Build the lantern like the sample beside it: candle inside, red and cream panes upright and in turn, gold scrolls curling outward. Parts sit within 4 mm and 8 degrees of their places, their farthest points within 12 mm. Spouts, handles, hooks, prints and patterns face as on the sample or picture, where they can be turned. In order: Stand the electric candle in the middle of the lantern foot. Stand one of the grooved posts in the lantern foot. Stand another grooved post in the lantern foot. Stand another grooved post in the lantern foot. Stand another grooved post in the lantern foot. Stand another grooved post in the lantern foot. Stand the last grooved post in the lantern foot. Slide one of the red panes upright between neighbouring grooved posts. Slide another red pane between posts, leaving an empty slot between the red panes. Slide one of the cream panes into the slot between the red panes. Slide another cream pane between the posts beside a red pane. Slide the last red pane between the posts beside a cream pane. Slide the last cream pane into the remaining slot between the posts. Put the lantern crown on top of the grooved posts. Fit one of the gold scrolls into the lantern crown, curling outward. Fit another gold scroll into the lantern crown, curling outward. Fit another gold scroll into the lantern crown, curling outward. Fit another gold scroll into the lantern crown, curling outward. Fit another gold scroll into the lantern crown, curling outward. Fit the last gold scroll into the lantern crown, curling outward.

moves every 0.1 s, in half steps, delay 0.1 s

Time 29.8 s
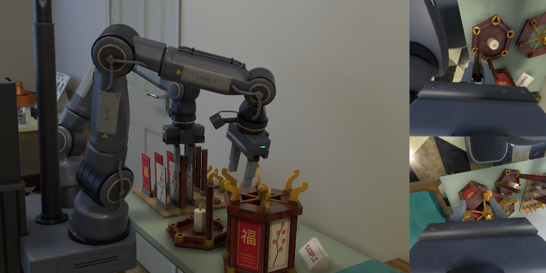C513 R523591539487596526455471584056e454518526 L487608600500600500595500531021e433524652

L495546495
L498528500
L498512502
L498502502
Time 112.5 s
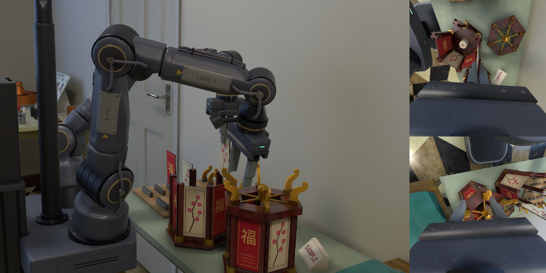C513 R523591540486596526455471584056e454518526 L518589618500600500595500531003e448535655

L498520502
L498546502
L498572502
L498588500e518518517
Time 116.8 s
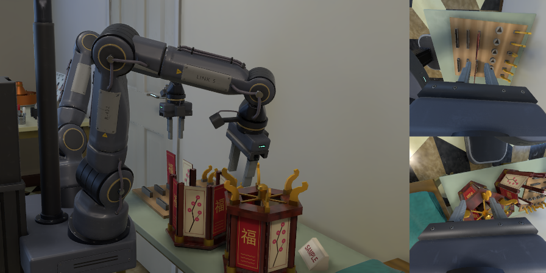C513 R522591540486596526455471584056e454518527 L475608707500600499588500547030e403527687

L492542511
L495528503
L498514500
hold
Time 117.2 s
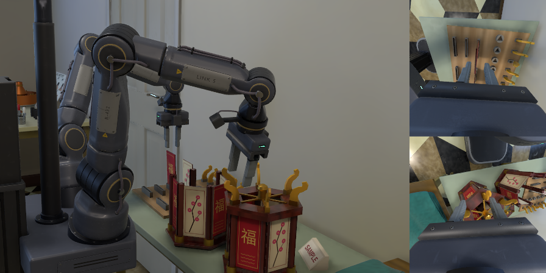C513 R522591540487596526455471584056e454518526 L473617711500600500588500547030e404528689

hold
hold
L500520498500500498500
L500540498
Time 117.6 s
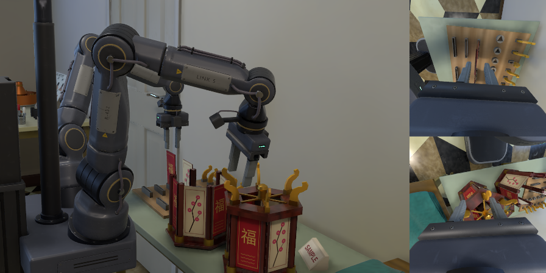C513 R522591540487596526455471584056e454518526 L473618711500600500588500547030e404529690

L498554500
L498554500
L498546498
L498528500
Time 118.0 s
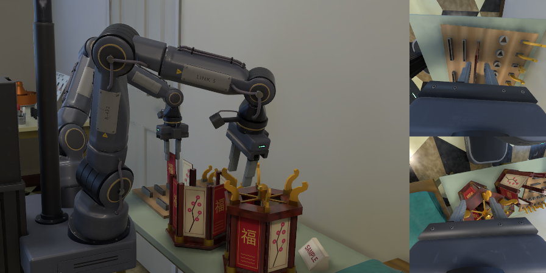C513 R522591540487596526455471584056e454518526 L473630711500600500588500547030e407531693

L498514500
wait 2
L498498498500500500470
hold
L498498500
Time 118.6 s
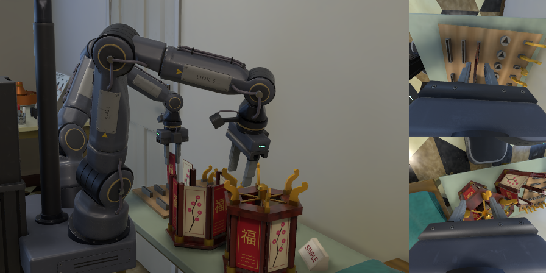C513 R522591540487596526455471584056e454518526 L473632711500600500588500547030e408533694

hold
hold
hold
hold
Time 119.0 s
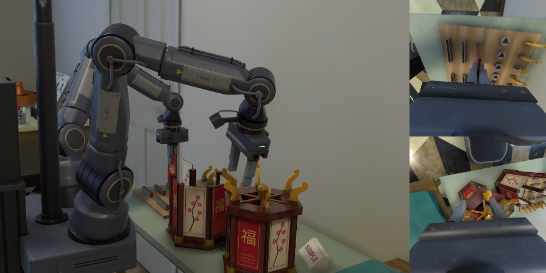C513 R522591540487596526455471584056e454518526 L473632711500600500588500547004e408533694

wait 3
L498476500
L497450493
L493430467502498500500
L488422437500492500500
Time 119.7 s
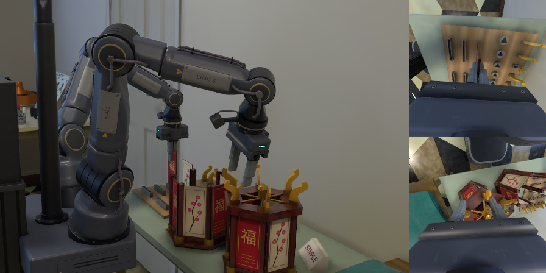C513 R522591540486596526455471584056e454518526 L473627711500600500588500547003e406531692

L489418413500484500500
L494422398500474500500
L503428389500464500500
L509432390498458500500
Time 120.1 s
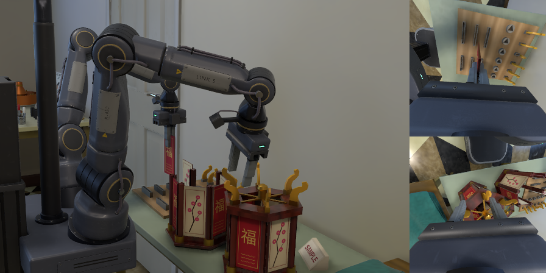C513 R522591540486596526455471584056e454518526 L471610693501600501582499557003e399523681

L520434388498452500500
L528438389498450502500
L538440391498450502500
L547442394498452500500
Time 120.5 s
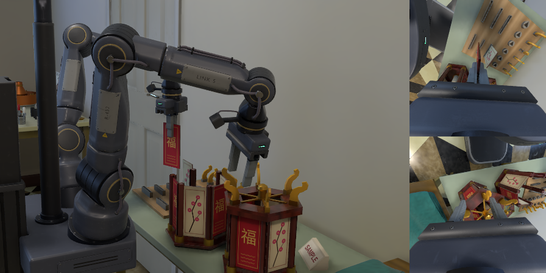C513 R522591540487596526455471584056e454518527 L476596669500600501558499582003e399520675

L557446398498458498500
L565450399498464498500e582512481
L572458406500472500500
L574472419500482500500
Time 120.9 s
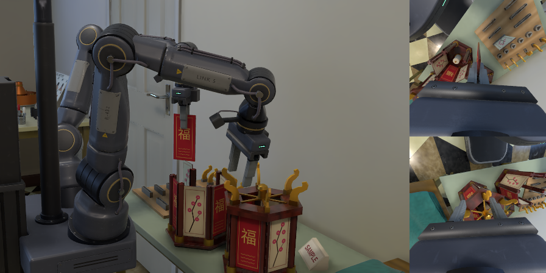C513 R522591540487596526455471584056e454518527 L488584646501600500529500596003e414521671

L567492436
L552510456498498498500
L528520478
L509524493
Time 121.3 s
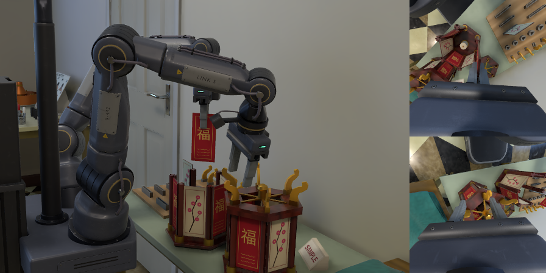C513 R523591539487596526455471584056e454518526 L503582631500600500521500598003e431525664

L500516502
hold
hold
hold
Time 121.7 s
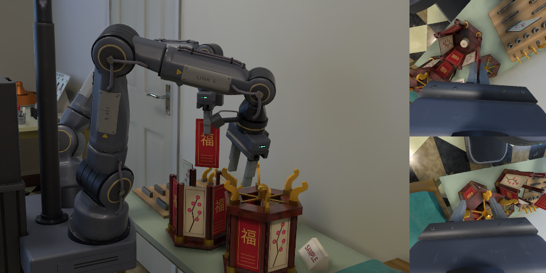C513 R522591540486596526455471584056e454518526 L504585630501600500521500598003e433526664

L495502503
L495506503
L497508504502498500500
L498510502
L496512499500500500500
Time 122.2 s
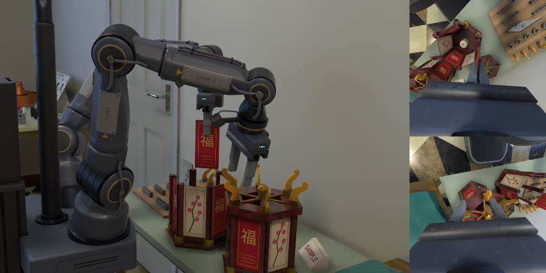C513 R522591540486596526455471584056e454518526 L504586631501600500520500598003e433526664

L496512501
hold
L498500500
hold
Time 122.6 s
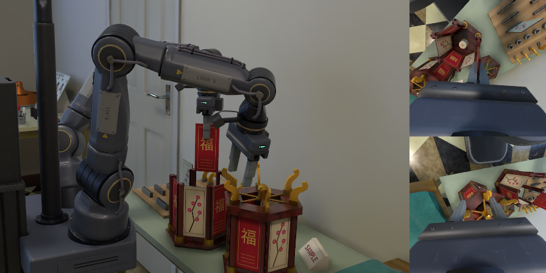C513 R523591540486596526455471584056e454518526 L504589631500600500520500598003e433526664

hold
L498520502
L498546502
L496572501
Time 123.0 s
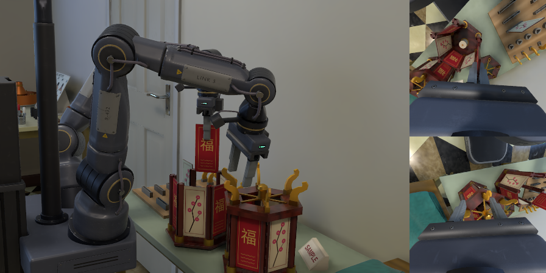C513 R522591540486596526455471584056e454518526 L504591631501600500520500598003e433527664

L496586501
L498594502
L498594502
L496586499
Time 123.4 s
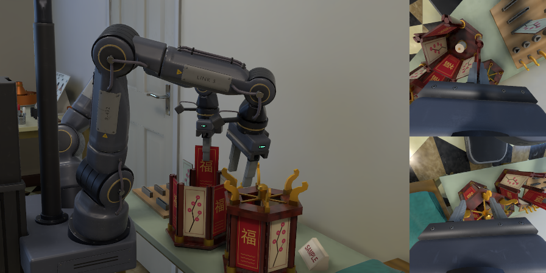C513 R523591540486596526455471584056e454518526 L504609631500600500520500598003e437529666

L498570502
L498552502
L498532502
L498514500
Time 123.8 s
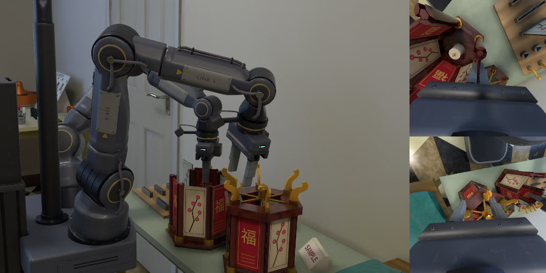C513 R523591540486596526455471584056e454518526 L504625631500600500521500598003e442533666

hold
hold
L498498502500500500519
hold
hold
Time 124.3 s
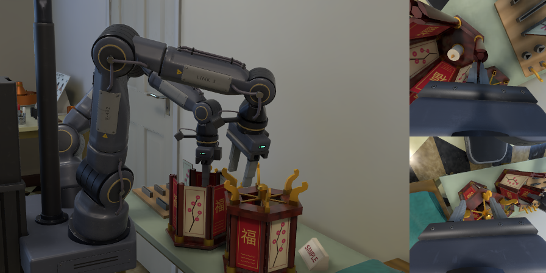C513 R523591540486596526455471584056e454518526 L504627631500600500520500598003e443534666

hold
hold
hold
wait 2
L498478500500500500508e495498507
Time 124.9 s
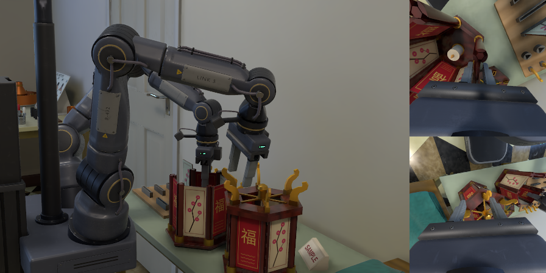C513 R523591540486596526455471584056e454518526 L504627631500600500520500598022e443534666

L498454500
L495430503
L493424509500502500500
L488434537500510500500
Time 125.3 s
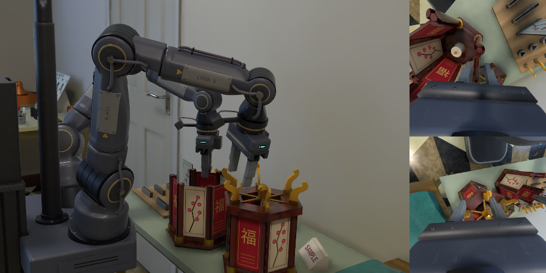C513 R523591540486596526455470584056e454518526 L504616631500600500521500598030e440532667

L479456568500522500500
L470474597500546500500
L464484612500570500500
L464494614500580500500
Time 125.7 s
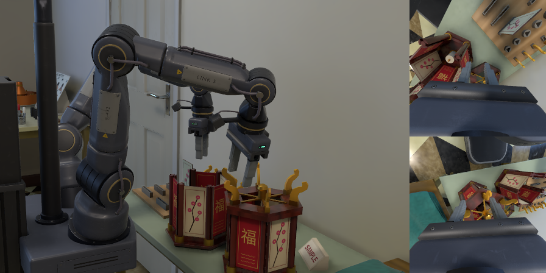C513 R522591540486596526455470584056e454518526 L499607648500600500545500589030e430528673

L464502614500582500500
L464510610500568500500
L468518600500548500500
L476530575500528500500
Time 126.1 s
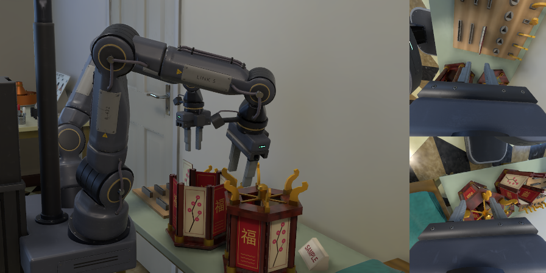C513 R522591540486596526455470584056e454518526 L492608672501600499584500554030e418529684

L484540548
L493538521
L495528505
L498514500502500500500
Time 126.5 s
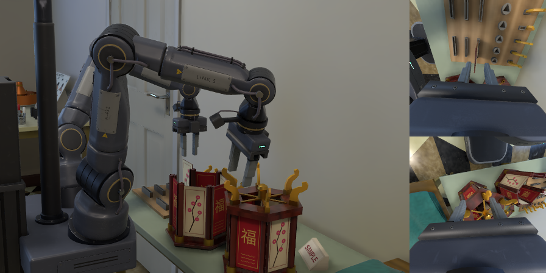C513 R522591540486596526455471584056e454518526 L490616681500600499588500547030e416531688

hold
hold
hold
L498518498e507510509
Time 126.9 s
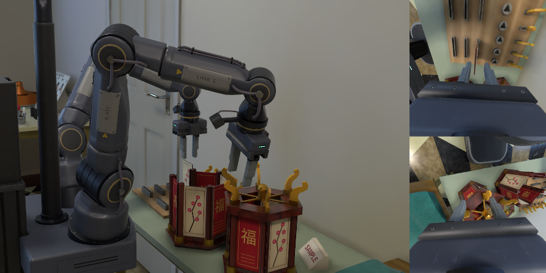C513 R522591540487596526455471584056e454518526 L490618681500600500588500547030e416531689

L498540498
L498554500
L498556500
L498544500
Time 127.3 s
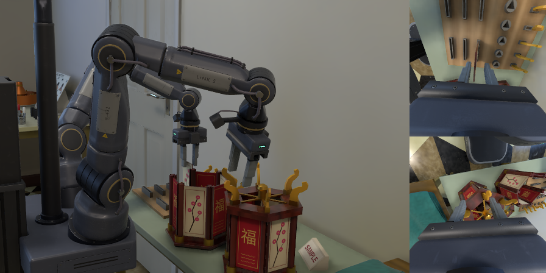C513 R522591540487596526455471584056e454518526 L490627680500600500588500547030e419534691

L498526500
L498512500
L498504502
hold
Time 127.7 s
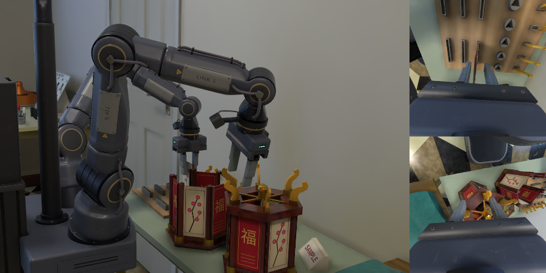C513 R522591540487596526455471584056e454518526 L490632680500600500588500547030e422536692

hold
L498498500500500500470
hold
hold
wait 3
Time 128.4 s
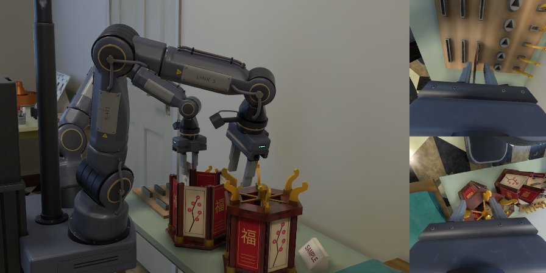C513 R522591540487596526455471584056e454518526 L490632680500600500588500547021e422536692

hold
hold
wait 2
L498478500
L499452496500498500500
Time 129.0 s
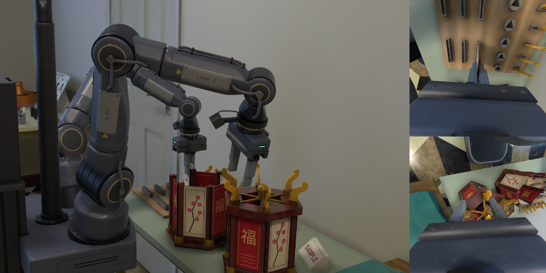C513 R522591540486596526455471584056e454518526 L490632680500600500588500547003e422536692

L497426481500488500500
L496408463500472500500
L496408447500448500500
L496424439500428500500
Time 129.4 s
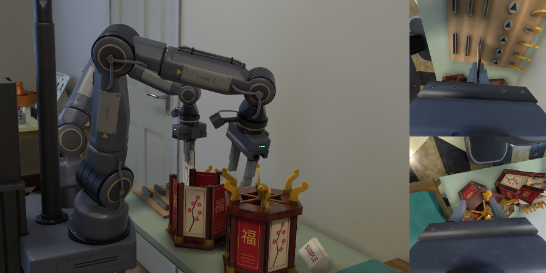C513 R522591540486596526455471584056e454518526 L489618676500600500583500556003e417530687

L496438439500418500500
L495448444500416500500
L495452444498414500500
L495454444498414500500
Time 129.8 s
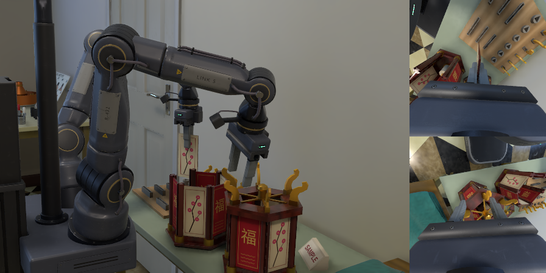C513 R522591540486596526455471584056e454518526 L489603664500600501538499592003e414524678

L495456444500416500500
L495458442500416500500
L494456436500414500500
L493452428500414500500e506492475
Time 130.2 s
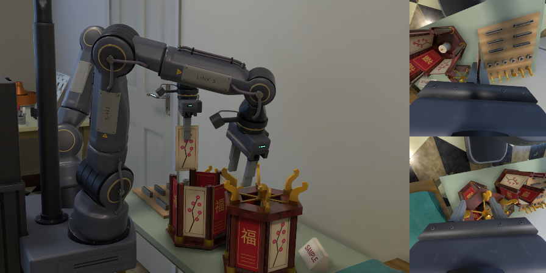C513 R522591540486596526455471584056e454518526 L488594651500600500476500597003e414521672

L492452420500428500500
L493454414498444500500
L494470420498468500500
L494490438500488500500
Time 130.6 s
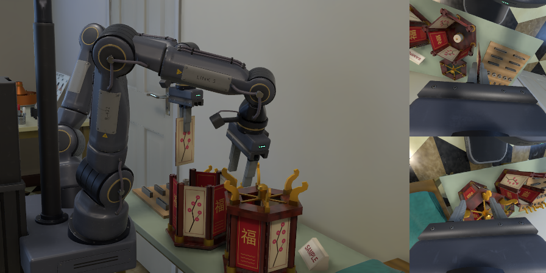C513 R522591540486596526455471584056e454518526 L487584634500600500429500571003e415519665

L495508465
L496518487
hold
hold
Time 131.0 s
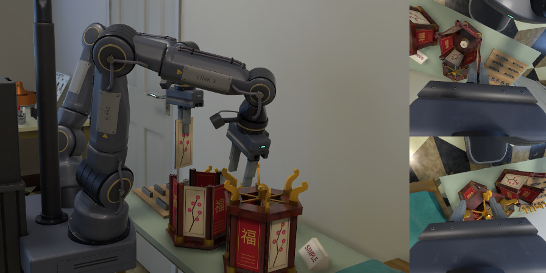C513 R523591540486596526455471584056e454518527 L487584625500600501426499567003e418519662

L498500502
L498500502
hold
hold
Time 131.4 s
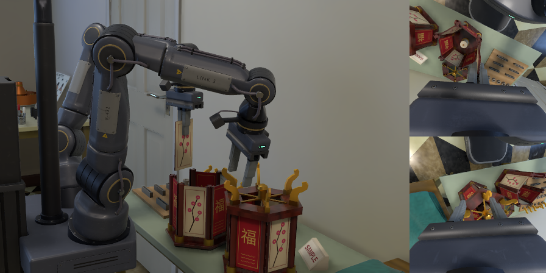C513 R522591540486596526455471584056e454518526 L487585625500600500426500567003e418519662

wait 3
L496504501
L495510503500502498500
L497512504
L498512502
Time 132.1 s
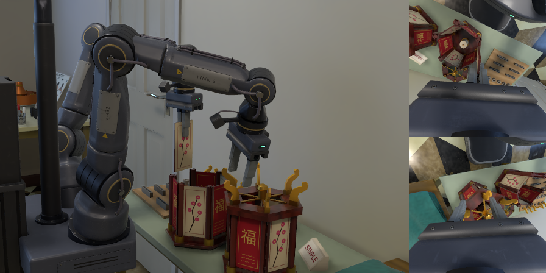C513 R522591540486596526455471584056e454518526 L486587625501600501426500567003e418519662

L498514500
L496514499
hold
L498500502
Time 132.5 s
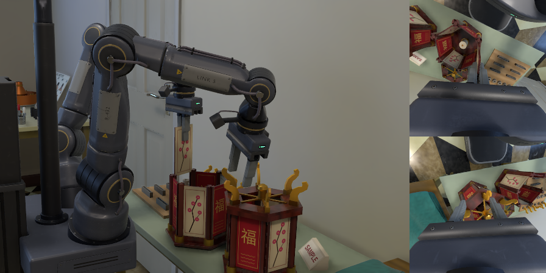C513 R523591540486596526455471584056e454518526 L486590625501600501426500568003e418519662

hold
hold
L498520502
L498546502
L498572500
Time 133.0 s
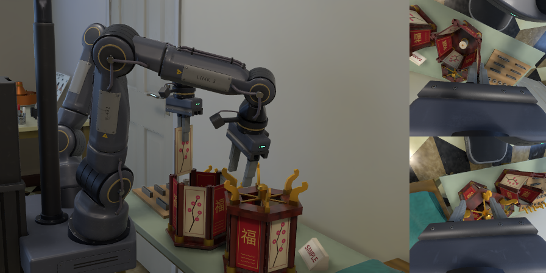C513 R522591540486596526455471584056e454518526 L486591625501600501426500567003e418519662

L496586499
L496596499
L498594502
L498586502
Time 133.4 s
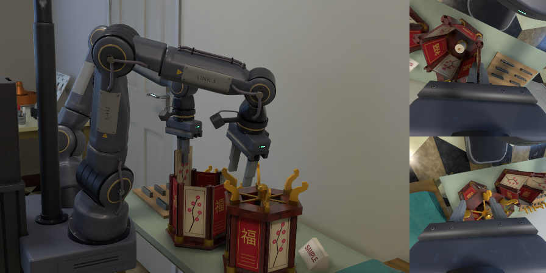C513 R523591540487596526455471584056e454518527 L486609625500600501426500568003e424521662

L496570501
L496552499
L498530500
L498514502
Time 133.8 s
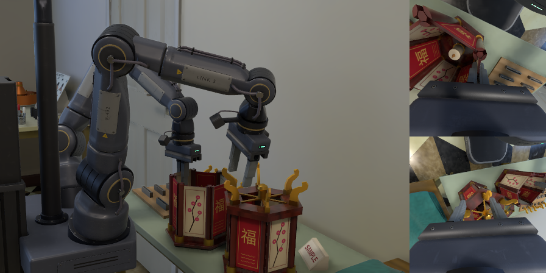C513 R523591540486596526455471584056e454518526 L486625625501600501426500567003e431524661

hold
hold
L498504500500500500519
hold
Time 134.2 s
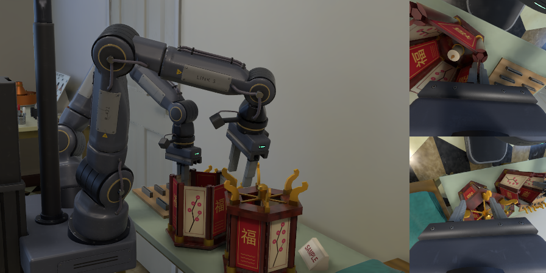C513 R522591540486596526455471584056e454518527 L486627625500600500426500567003e432525661

hold
L496504501
hold
hold
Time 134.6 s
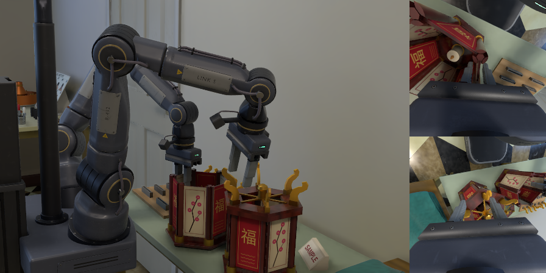C513 R523591540486596526455471584056e454518527 L486628625500600500426500567022e432525661

L498496500
hold
hold
hold
R502496523 L498476502
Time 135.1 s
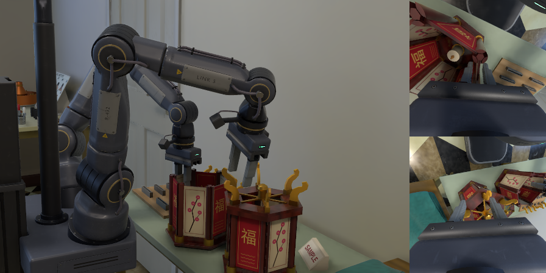C513 R523591540486596526455471584056e454518526 L486627625500600500426500567022e432525661

R511492548 L498450502
R518486578 L495426503
R525484599498502500500 L490412511
R528486614494504497500 L472414536500504500500
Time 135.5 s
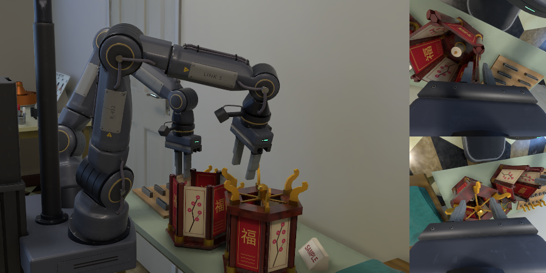C513 R526589552486596526455471584056e456517529 L486615626501600500426500568022e427522662

R530490620495506495500e533494560 L451426565500510500500
R529492626493508495500 L434436587500518500500
R531496622491510494500 L428444594500524502500
R532502618489512494500 L426450596500528502500
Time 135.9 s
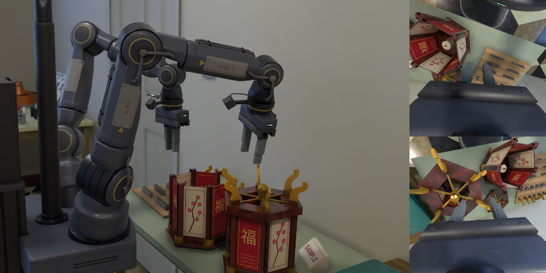C513 R533588578490597521459477588056e464516542 L475600641501600500433501574022e408518667

R533508623489512494500 L423454599500530500500
R531516620489512494500 L425462600502526500500
R532524618489512494500 L428470594502520502500
R533536613489514494500 L438484581502512502500
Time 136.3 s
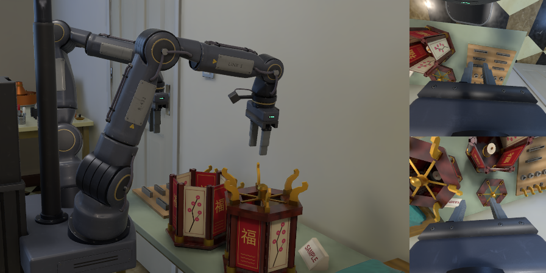C513 R540591605495599512466487593056e472519562 L460590662501600500449501586022e384517668

R530548606489512494500 L451498563502506500500
R528566602490510496500 L467510541
R524578589490510496500 L484516522
R521596572492508497500e530566582 L495510507500500502500
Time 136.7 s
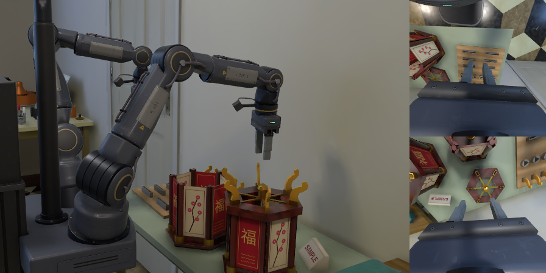C513 R547603628499600504474496597056e480529584 L451591674501600500453500588022e374518665

R517608557494506497500e526566569
R512612536e525558548 L498500498
R507610521
R503596509
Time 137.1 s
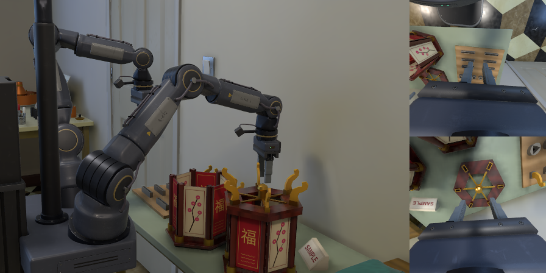C513 R550626640500600500478500598056e486543599 L450592675500600500453500588022e374518665

R502574500 L498498498
R501552496
R498530498
R498514498
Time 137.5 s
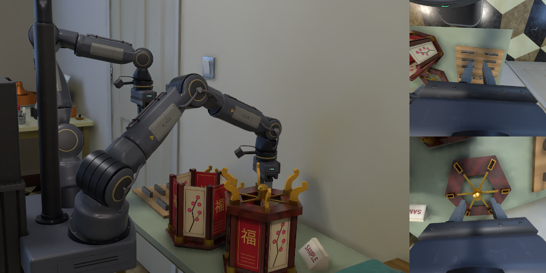C513 R551641641500600500478500598056e489550603 L450592675500600500453500588022e374518665

R498504498
hold
hold
hold
hold
